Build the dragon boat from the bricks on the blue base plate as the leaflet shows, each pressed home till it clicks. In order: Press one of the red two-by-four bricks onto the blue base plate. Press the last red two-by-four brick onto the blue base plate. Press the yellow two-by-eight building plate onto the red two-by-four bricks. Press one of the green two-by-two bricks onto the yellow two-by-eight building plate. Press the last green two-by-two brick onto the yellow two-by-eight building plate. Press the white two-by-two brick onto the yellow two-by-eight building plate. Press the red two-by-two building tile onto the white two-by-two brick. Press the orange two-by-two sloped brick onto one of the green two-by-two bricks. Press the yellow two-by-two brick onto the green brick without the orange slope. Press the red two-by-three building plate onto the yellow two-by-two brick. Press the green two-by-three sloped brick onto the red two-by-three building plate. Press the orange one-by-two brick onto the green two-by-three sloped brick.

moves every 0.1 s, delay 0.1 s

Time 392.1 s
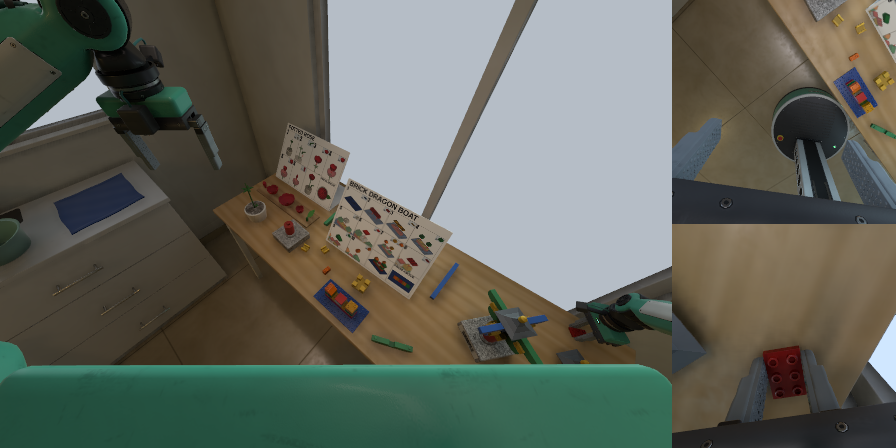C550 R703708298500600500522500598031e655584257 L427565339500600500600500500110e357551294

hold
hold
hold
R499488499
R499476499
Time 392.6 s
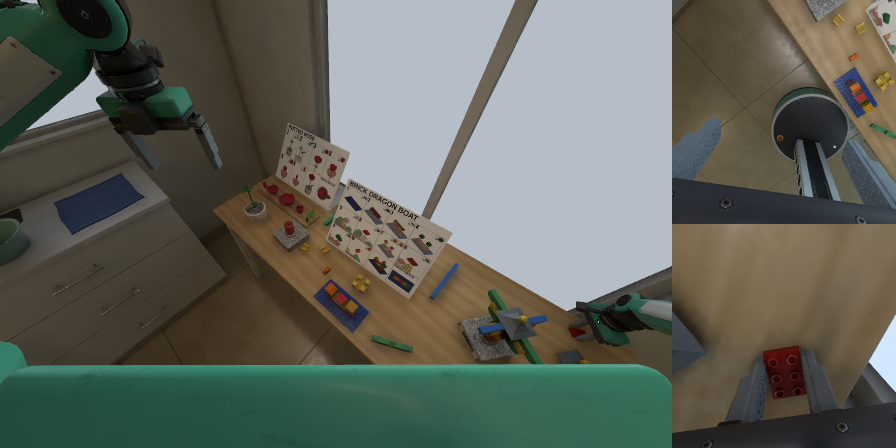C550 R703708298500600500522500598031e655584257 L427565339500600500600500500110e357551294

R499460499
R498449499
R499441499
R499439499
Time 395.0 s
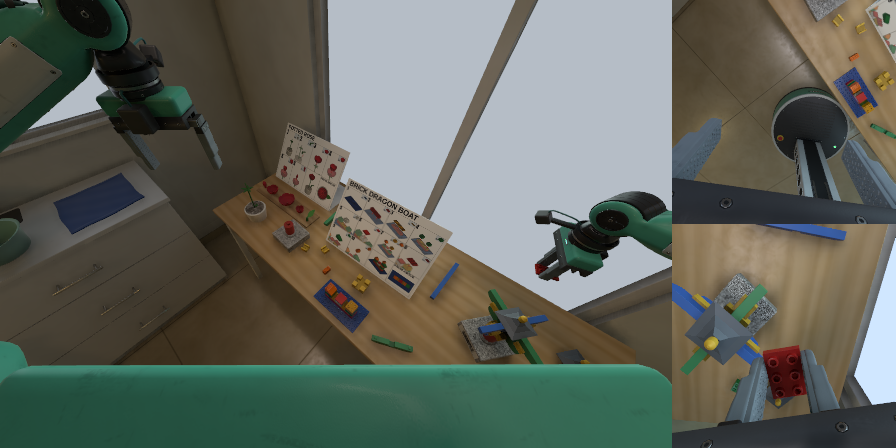C550 R629633318500600500543500590031e661557232 L427565339500600500600500500110e357551294

R442510507500504500500
R442512505500504501500
R443515503500504501500e491510546
R444518500501504500500
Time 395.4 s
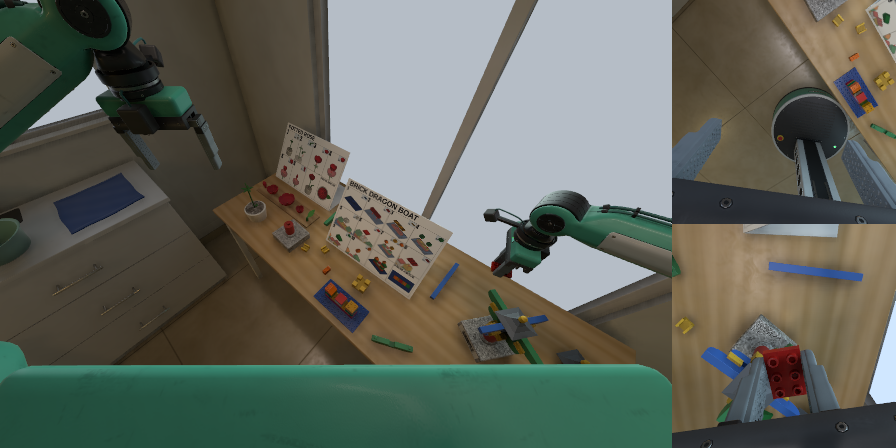C550 R604637322500600499548500587031e660562249 L427565339500600500600500501110e357551294

R445520498501504500500
R444523496500504500500
R446524496500504501500
R446525495501503501500
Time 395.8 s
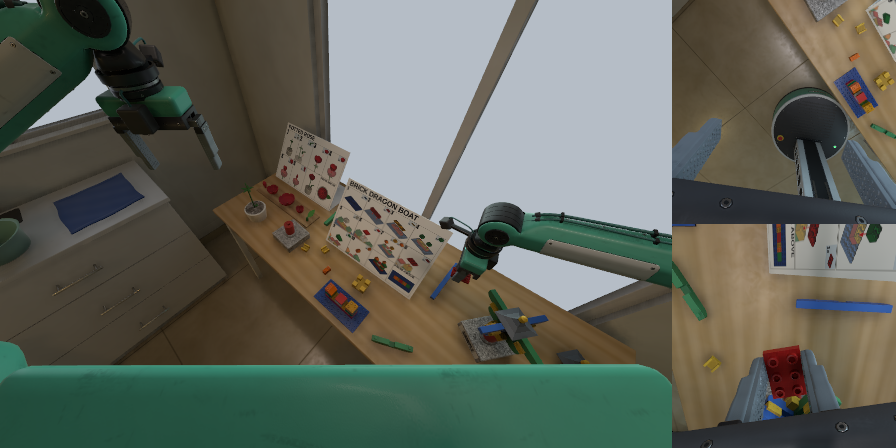C550 R578647321501600500554500584031e652571273 L427565339500600500600500501110e357551294

R447525494501503500500e471524545
R447525494500504500500
R447525494500504500500
R447525494500504501500
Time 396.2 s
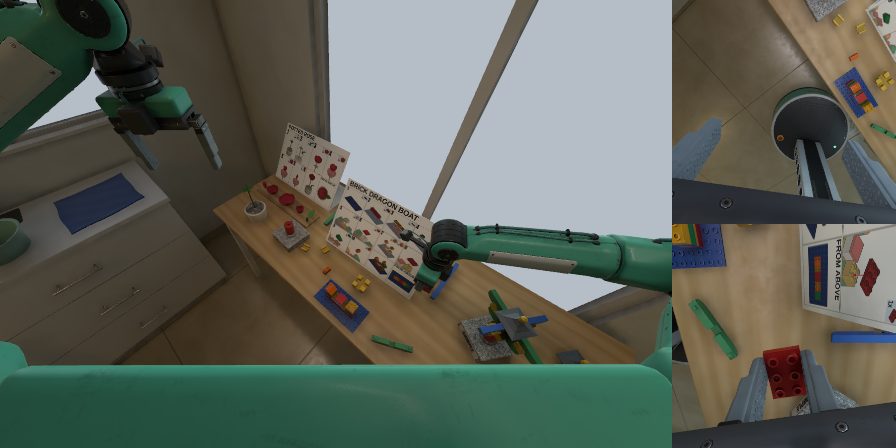C550 R555658319501600500559500581031e639582291 L427566339500600500600500501110e357551293

R447526494501504501500
R448526494501504500500e455529531
R448526494500504500500
R448526495500504501500
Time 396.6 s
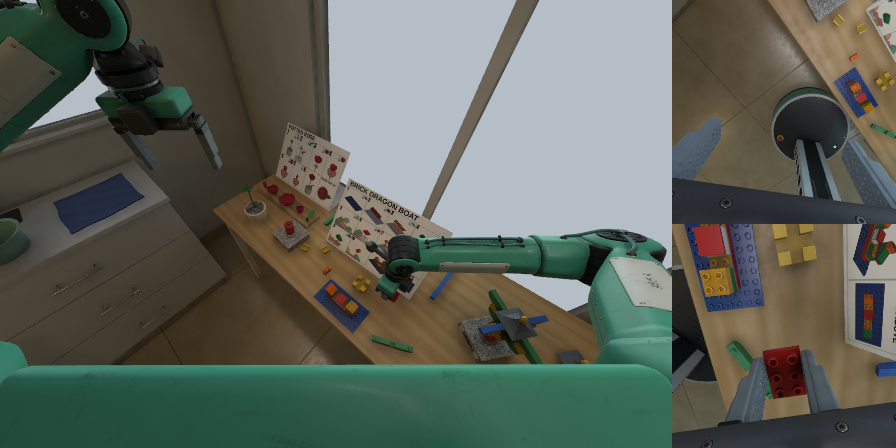C550 R532670317501600500563500577031e620595305 L427566339500600500600500501110e357551293

R452528495500503501500
R457528495501503500500
R473525496501502500500
R488521497
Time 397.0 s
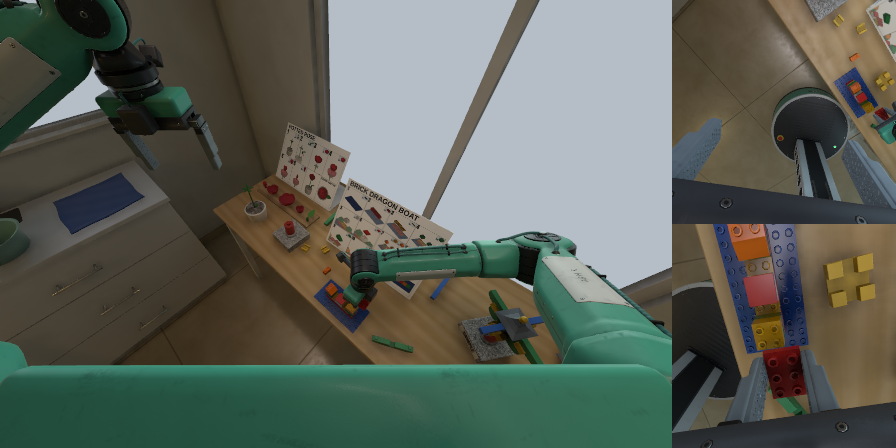C550 R515680315501600500567500574031e606605309 L427566338500600500600500501110e357551293

R499512499
hold
hold
R500499499500501500500
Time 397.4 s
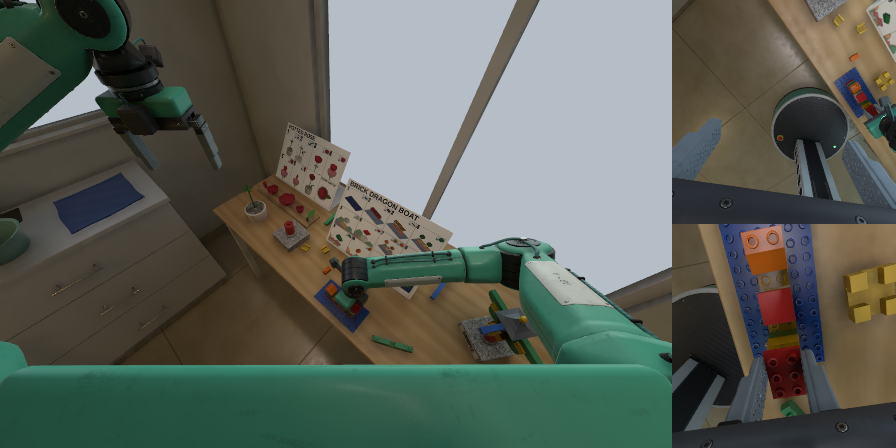C550 R511686315500600500567500574031e602609308 L427566338500600500600500500110e357551293

R500499499
hold
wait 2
R502500499
R503500499
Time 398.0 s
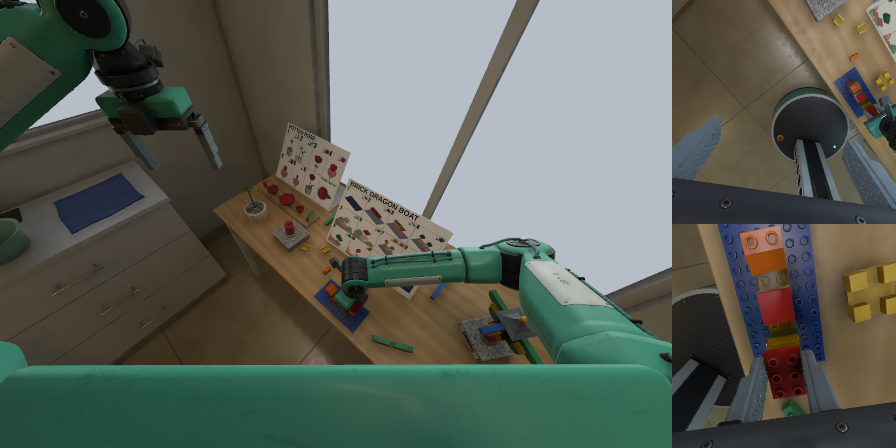C550 R511686315500600500568500573031e602609308 L427566339500600500600500500110e357551293

hold
hold
hold
R501502498500499501500e500498502
R501504498
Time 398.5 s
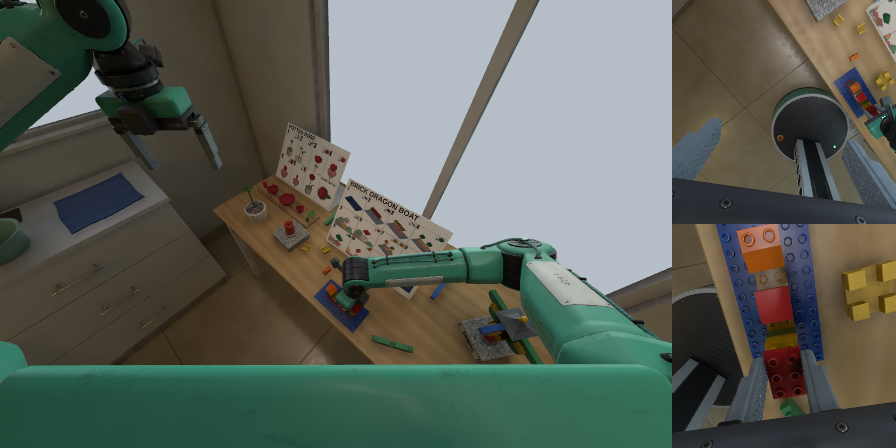C550 R512687315500600500568500574031e603608308 L427566339500600500600500501110e357551293

R501503499
R501503500
R500503500
R499502500
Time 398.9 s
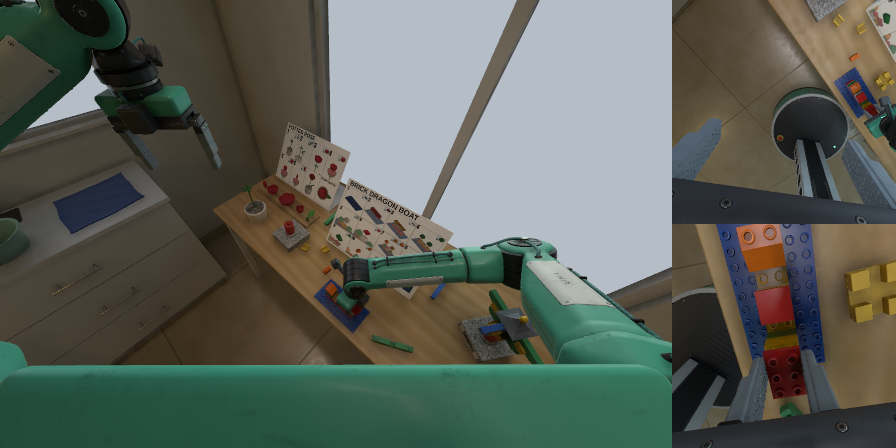C550 R512688315500600500567500574031e603608308 L427565339500600500600500500110e357551293

R501501499
R503500498
R503503498
R501506499
